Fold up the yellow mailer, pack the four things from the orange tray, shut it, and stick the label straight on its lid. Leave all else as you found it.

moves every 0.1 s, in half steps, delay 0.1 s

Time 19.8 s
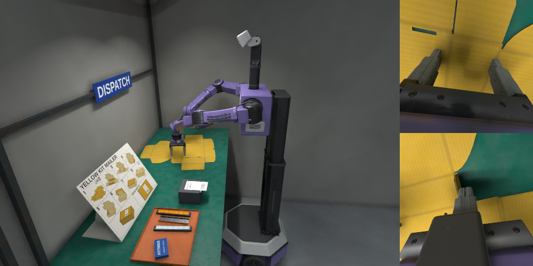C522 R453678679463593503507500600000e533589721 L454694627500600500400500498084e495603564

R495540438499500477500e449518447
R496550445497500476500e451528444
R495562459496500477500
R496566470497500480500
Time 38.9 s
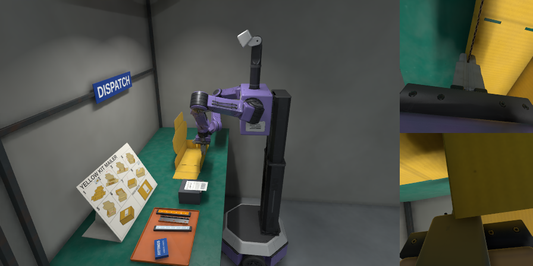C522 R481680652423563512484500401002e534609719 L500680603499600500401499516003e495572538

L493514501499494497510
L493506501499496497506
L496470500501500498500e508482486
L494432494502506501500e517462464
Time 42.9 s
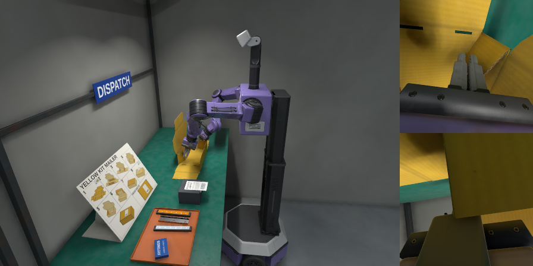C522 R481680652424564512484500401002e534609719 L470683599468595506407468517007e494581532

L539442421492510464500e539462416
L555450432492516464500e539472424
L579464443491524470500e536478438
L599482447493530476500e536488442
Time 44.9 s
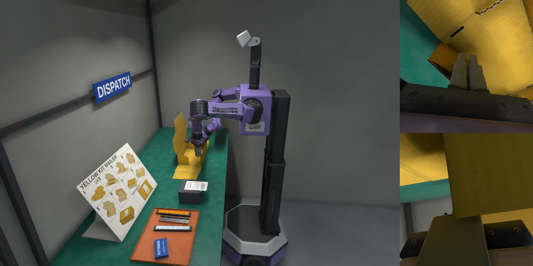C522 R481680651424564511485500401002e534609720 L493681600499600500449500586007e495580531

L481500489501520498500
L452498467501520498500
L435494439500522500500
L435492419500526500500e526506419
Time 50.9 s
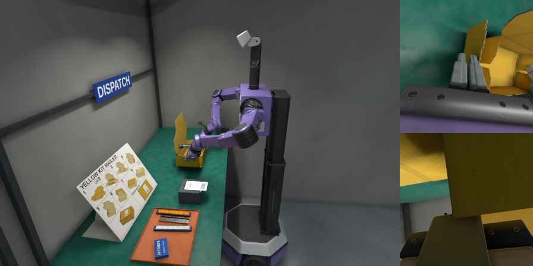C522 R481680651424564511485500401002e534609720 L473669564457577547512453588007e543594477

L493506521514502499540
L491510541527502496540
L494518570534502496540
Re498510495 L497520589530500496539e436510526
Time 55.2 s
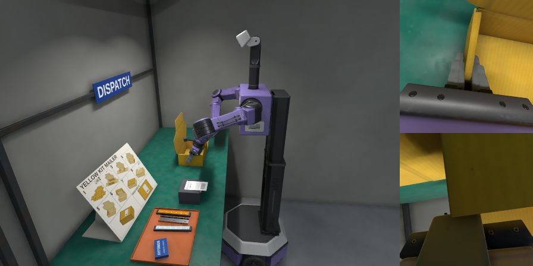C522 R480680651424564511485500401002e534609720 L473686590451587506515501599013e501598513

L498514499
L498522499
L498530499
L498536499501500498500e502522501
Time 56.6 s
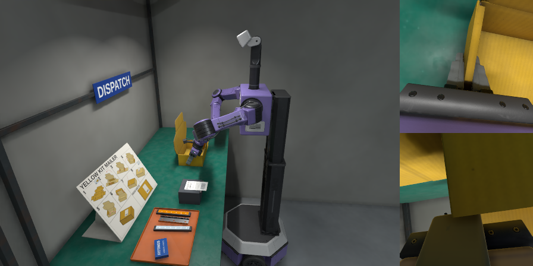C522 R481680651424564511485500401002e534609720 L474689590454588507515500599014e501600513

R511432504497502476500
R520426527496502466500e533436543
R527454558492500461500e567442561
R525494584492500457500e584460564
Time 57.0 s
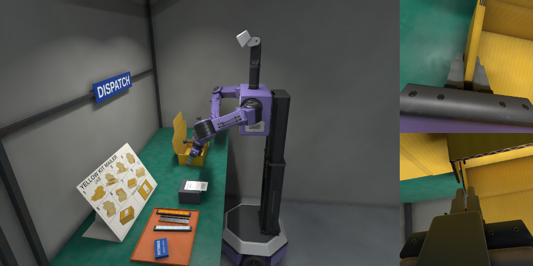C522 R484670654434575511485501401008e540599726 L474689591454589508516499599014e501600513

R517516594493500458500
R512528595493502458500
R511530597493502458500
R511528597493500458500
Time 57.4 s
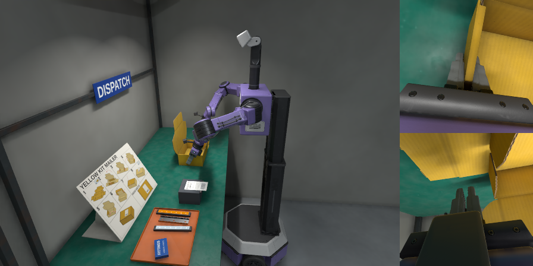C522 R488672671456589507485500401008e554594735 L474689591454589508516500599014e501600513

R512530595493500458500
R512540586495496459500
R513556576495492459500e508510502
R516570563496488461500
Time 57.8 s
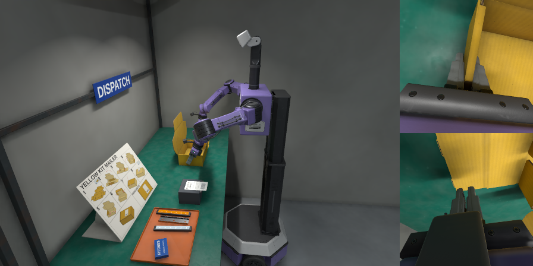C522 R491678688480598503486500401008e560593737 L474689591454589508516500599014e501600513

R518574555497486464500
R510552535497490476500
R502526517
R499506502
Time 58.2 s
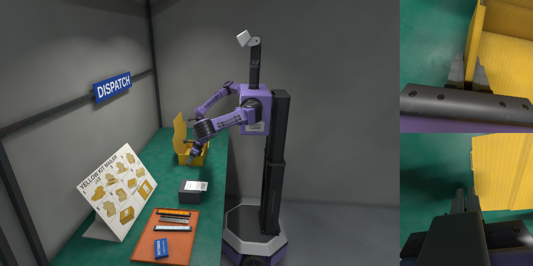C522 R494690697499600499493499400008e557596736 L474689591454589507515500599014e501600513

hold
hold
hold
hold
R495502497501500498500
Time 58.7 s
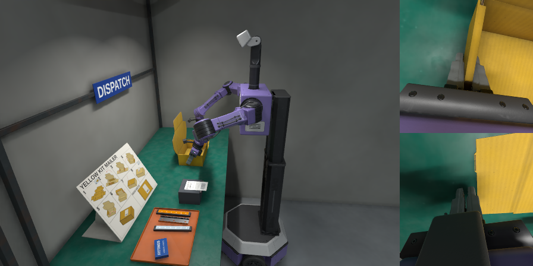C522 R495690697500600499493499400008e557596736 L474689591454589507515500599014e501600513

hold
hold
hold
R482502488 L495512497500500504500
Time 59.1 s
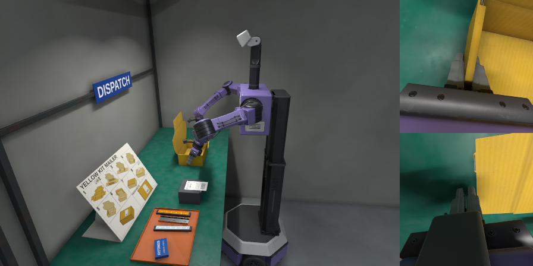C522 R494690697500600500493500400008e556596736 L474689591454589507515500599014e501600513

R470502477 L492500498500500500500
R460500469500498500500 L475496484
R461498467 L454496463501498503500
R464498469 L440498440e523488458
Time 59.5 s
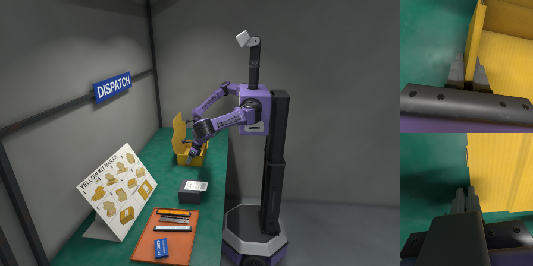C522 R489690693501600500493500400008e552596734 L471689589455589507515500599014e501599513

R464500469 L430498428499496502500e527490455
R464502469 L425498425500496500500e527494460
R463502468 L431500435
R462502470 L454506459501498503500
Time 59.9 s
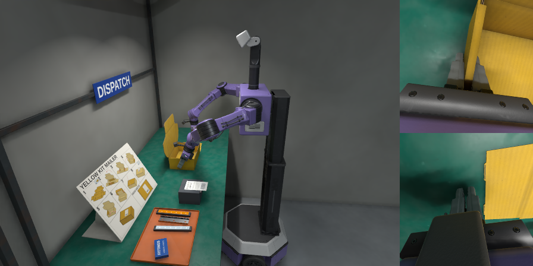C522 R482690687501600500494500400008e543596729 L457689575455589506513499599014e506597504

R463500471500498500500 L478510481
R463500471 L495518497501500507500
R465500472 L496526500500502512500
R475500479
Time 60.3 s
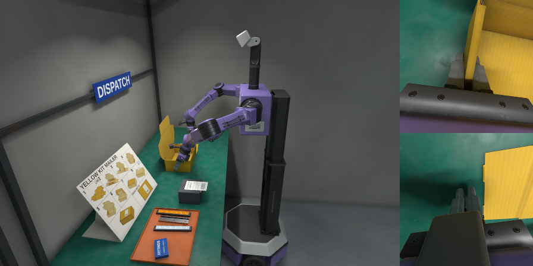C522 R475690681501600500495500400008e536597724 L454689573455589506513500599014e506596504

L498526499
R495502497
hold
hold
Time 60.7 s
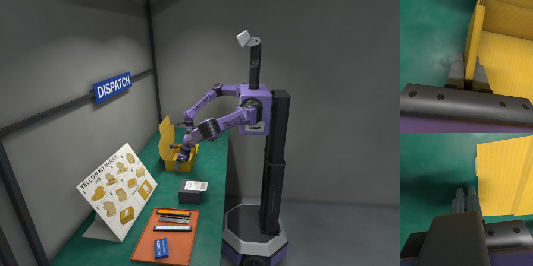C522 R474690680500600500495500400008e535597723 L454689574454589506514500599014e506596504

R494520499e499516497
R492536498
R492536493
R492518486
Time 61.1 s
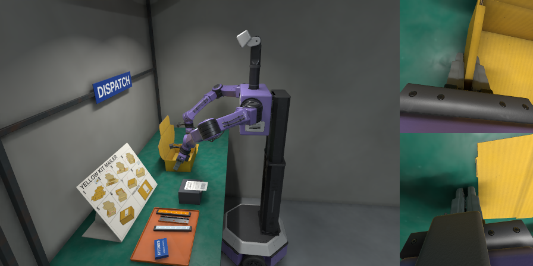C522 R473694680501600500495500400008e534600721 L454689574454589507514500599014e506596504

R495506484
R495506484500498500500
hold
R495506493
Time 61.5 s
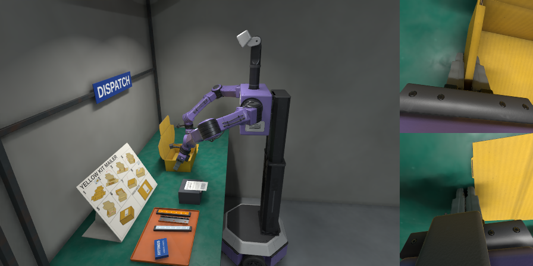C522 R473694679500600501495501400006e533600721 L454689574454589507514500599014e506596504

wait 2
R495498493
R495492493499500502500
R495484493496500516500
R494480490493500530500
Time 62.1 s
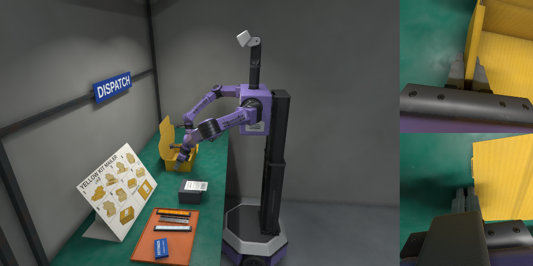C522 R473694679500600501495501400006e533599721 L454689574454589507514500599014e506596504

R495478488487500541500
R494478485481502542500e562506545
R494476481478504540500
R495476477475508537500
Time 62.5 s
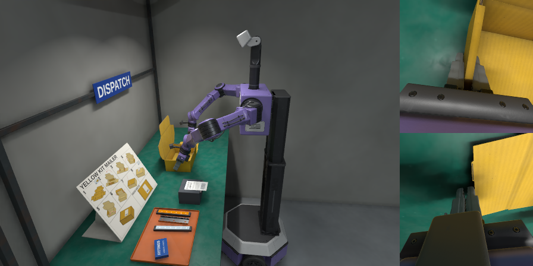C522 R473690678475597494494492400006e544599730 L454689574454589507514500599014e506596504

R495480477477508530500
R495486479479510522500
R494488481481510517500
R497488480481510515500
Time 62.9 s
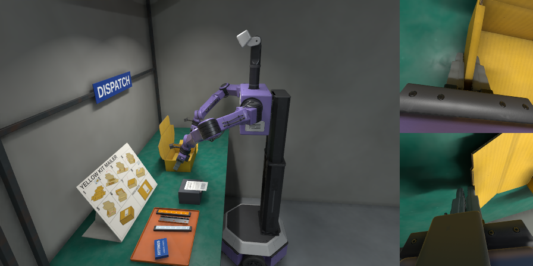C522 R472686676459590485491480402006e551599733 L454689574454589506514500599014e506596504

R498476474476514514500
R498464467473516512500
R494448456469514511500
R489440446471506507500
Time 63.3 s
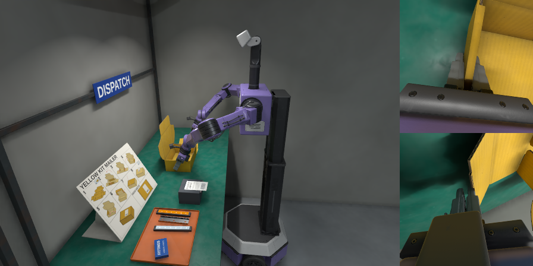C522 R472681672448582477484464408007e557600736 L454689574454589507514500599014e506596504

R484438437479498505500
R480444437490494501500e477492492
R484464455496494500500e480500491
Re489504494
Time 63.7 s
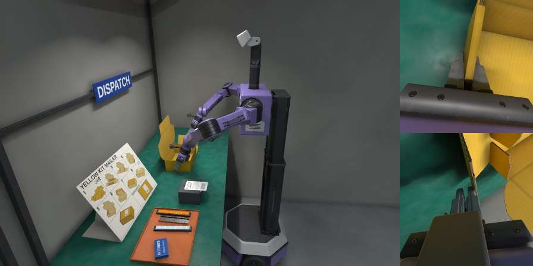C522 R470670661446577468486454413007e554598735 L454689574454589506514500599014e506596504

hold
R495502497
hold
R494502494497500501540
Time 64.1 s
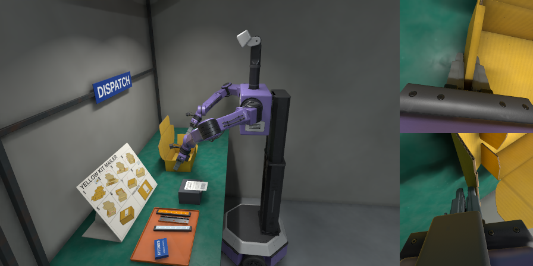C522 R470669660446577467486453413007e554599735 L454689573454589506513500599014e506596504

R489506483487498502540
R482510463475498504540
R476516435470498504530
R474520410472498505500
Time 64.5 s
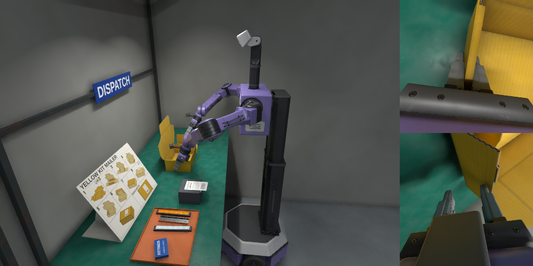C522 R468669656445573459488445418069e552601734 L454689573454589506513500599014e506596504

R477526405482500504500
R480528416490500501500
R487518445
hold
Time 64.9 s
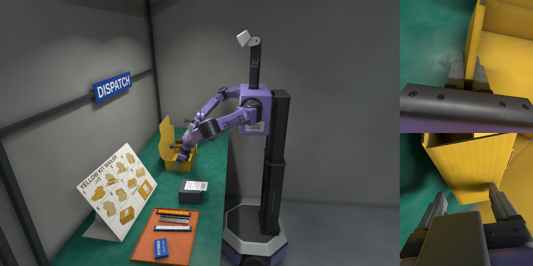C522 R465673640444566451490435424076e544608728 L454689573454589506513500599014e506596504

R496504495
hold
hold
hold
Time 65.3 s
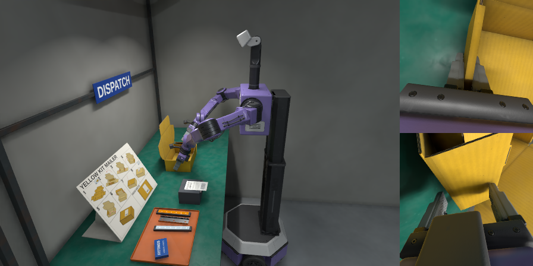C522 R464674639443566451490435424076e544608727 L454689573454589506513500599014e506596504

R493506487518500496478 L498522499501500510510
R491506475535500494500e455498469 L498518499501500510505
R489504462545500493500
R489502458547500494500 L498516499
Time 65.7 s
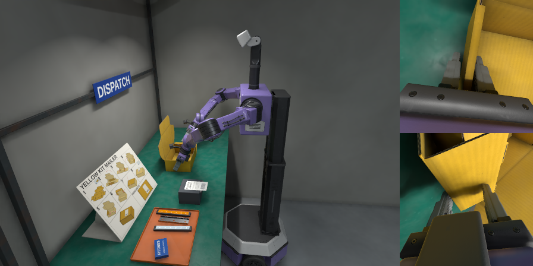C522 R464674637445571457489443419054e540607725 L455689574454589507514499599019e506596504

R488508464547500494500
R490514472547500494500 L498514499
R491524484547500494500e440490426
R493532492549500495500e449498427 L499512497
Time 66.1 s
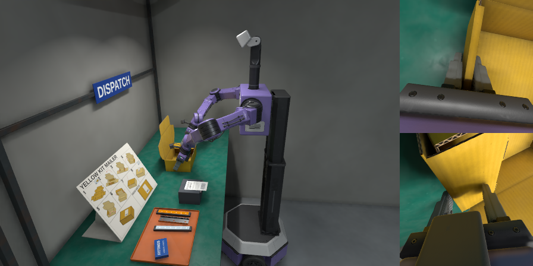C522 R463676631448584482487472405054e525605711 L454689574454588507514499599019e506596504

R496540503549500495500e457504429 L498506499
R499542511547500494500e464506432 L499500502
R502542522547500494500 L501494503
R503538529544500494500 L500490504
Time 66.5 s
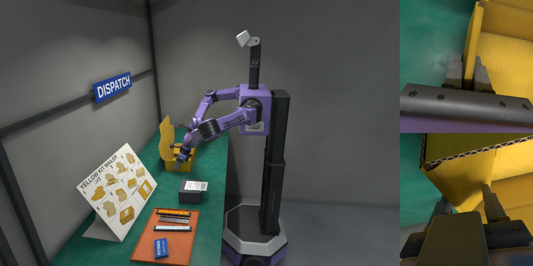C522 R462682631451587507487501401054e518605699 L454688574453588507514500599019e507596503

R503526524531500497500 L500490504
hold
hold
hold
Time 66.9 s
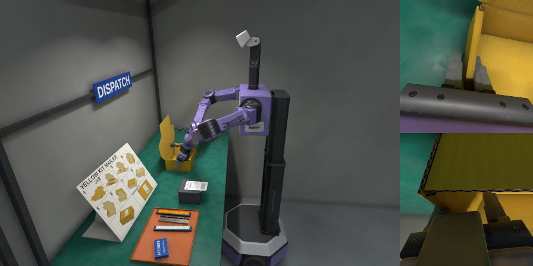C522 R462686635453586522487518403054e516605694 L454687574451587507514500599019e507596503

hold
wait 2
L503500499
L504500497
L504500497
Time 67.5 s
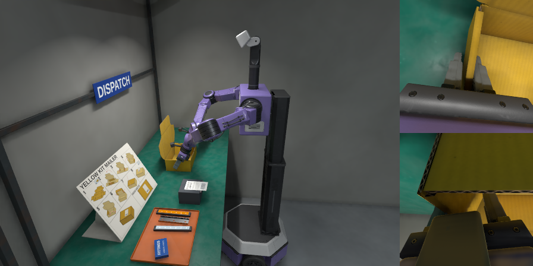C522 R462686635453586522487518403054e516605694 L454687574451587507513500599019e507596503

hold
hold
R499500502499500502460 L517466498497500496525
R501500503496500503460 L534430496499500490500e519466474
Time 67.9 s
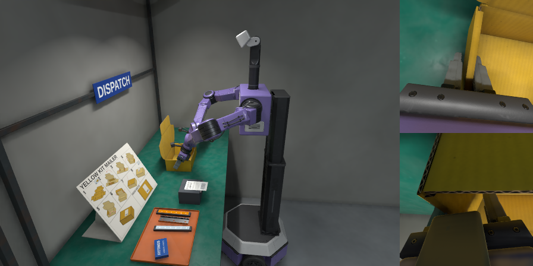C522 R462686635453586522487518402052e516605694 L455686574451587506513500599028e507595502

R501500503489500503460e502498508 L541402493499500481500e527452467
R503502504486500501490e512506527 L534404491497500476500e523454474
R501502503484500500490 L519434494497500480500
R499500502483500502490 L508470498
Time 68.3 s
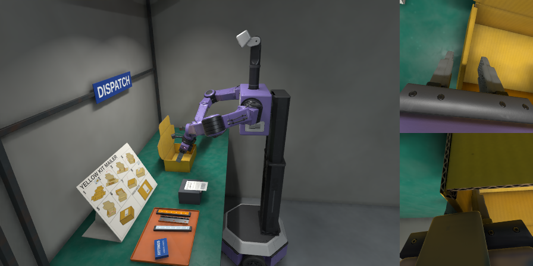C522 R463686635452586513487508401019e518606699 L461669572461592505513500599044e512587497

R499498502487500502490
R500500500495500502493 L500498500
R500498500500500500493
R500500500501500498493
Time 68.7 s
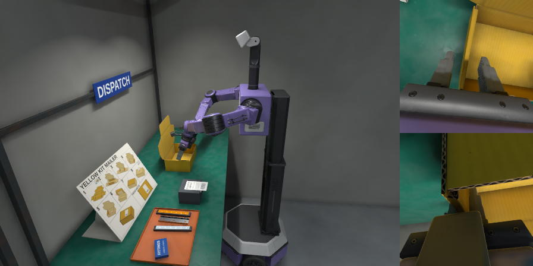C522 R463686635451587508486501401013e520606702 L462668572463593505513500599044e512587497

R500500500
hold
hold
hold
hold
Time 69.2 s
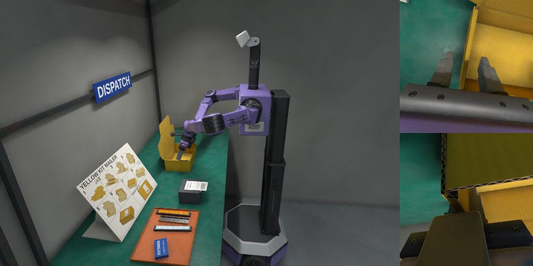C522 R462686635451587508486501401013e520606702 L462668572463593505513500599044e512587497

R504498500
R506498501
hold
hold
hold
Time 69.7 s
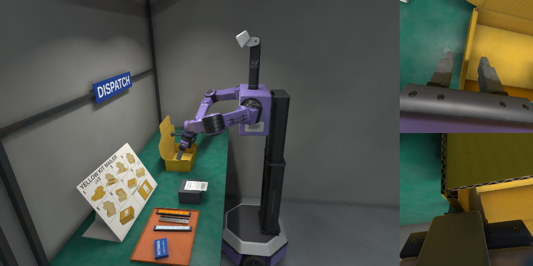C522 R463686635451587508486501401013e520606702 L462668572463593505513500599044e512587497

R502508501502500501508 L508494456501488489500
R502514501 L515486415502478476500
R502522501 L520480381503468470500
R501528498e501518494 L521480375504468468500
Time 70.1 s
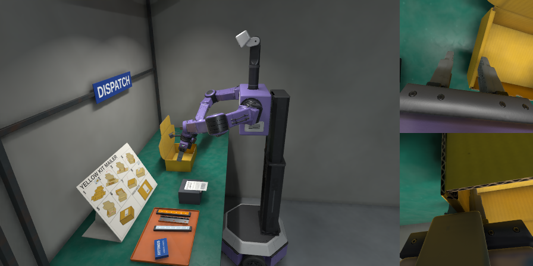C522 R463686635451586508486502401014e520606702 L464666560472596503502498600044e519586491

R501536498498498499506e505524498 L520482376504468468500
R500538500 L519482385504470468500
R501536503499500502500 L513490423502478476500
L505496462
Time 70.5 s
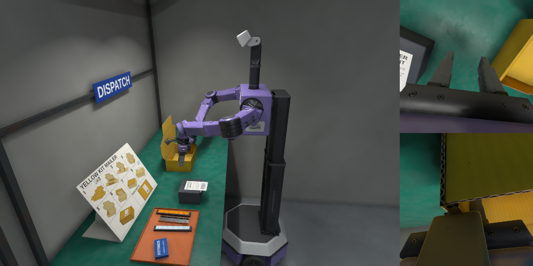C522 R464688635453588507487501401014e520608702 L468663540489599502483496599044e531587482

R498530504
hold
L495502502
hold
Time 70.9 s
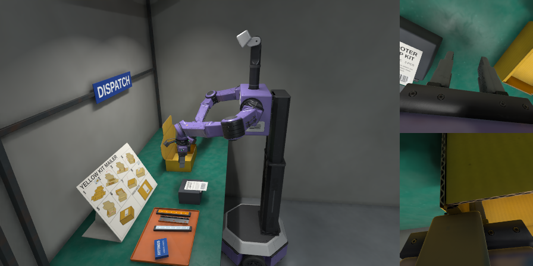C522 R464689635453588506486500401014e520608702 L468663539491600501482497598044e531587482

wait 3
L491502500
L490502501
hold
L495502502
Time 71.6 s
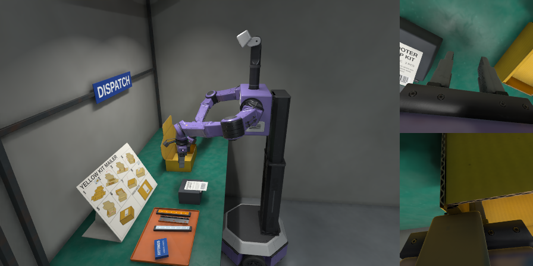C522 R464689635453588507486500401014e520608702 L467663539491600501482497598044e530586483

hold
hold
R504516502501500507526 L506500460500464496500
R511500501 L517500418501428494500
R523464499501500503500 L528500386503402490500
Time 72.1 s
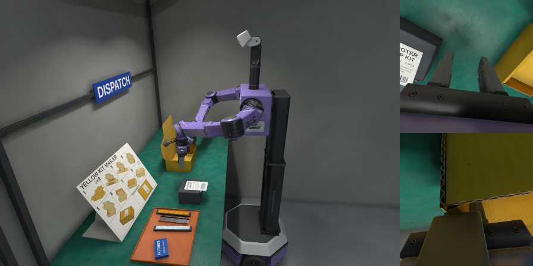C522 R464689635454589506486500401037e520607702 L468663535492600500471497596044e535588480

R531422497500500500500e505462523 L536498380503398490500
R532390499499500490500e507446529 L537496381503398490500
R533390507497504480500e508442527 L536498383502398492500
R534420525495514477500e513452530 L533504386501398494500
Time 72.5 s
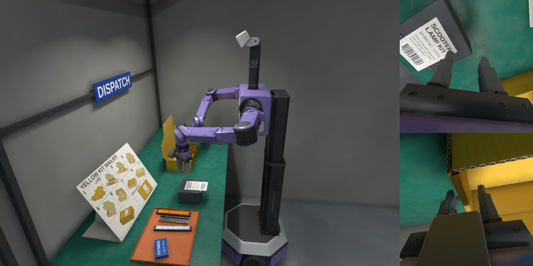C522 R470675634457590506486500401040e521599707 L474662514498600500420498560044e550594475

R537452541492526477500 L532510387500396496500
R540476552490534481500 L532512387499396497500
R541480554489538483500 L534512388498396499500e557514497
R545482556489540483500 L534510388498398499500e548510499
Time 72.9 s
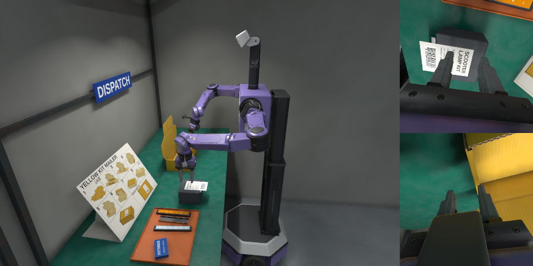C522 R476666641470595506471497404040e526593714 L479664494500600501400500499044e561598474

R543482555492540482500 L534512388498398499500
R543482555492538482500 L534516388498398499500
R541482554492538482500 L534522388498398499500
R541482554489538483500e546490541 L533526390498398499500
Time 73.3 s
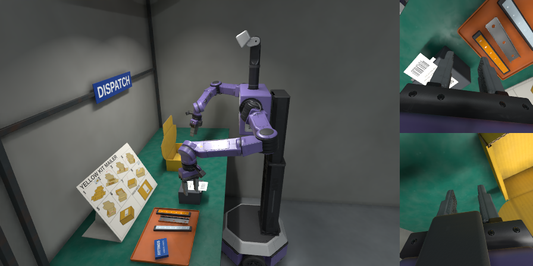C522 R484663651482598506449496414040e533590722 L485666473500600500421500438044e569600474

R542480553489538483500e550492541 L533526390500398500500e507496499
R544480553489538483500e552494538 L533526390499400502500e504504500
R541482550491536484500e550492534 L530524395497406501500
R526488535495526488500e535494524 L520516429497434501500
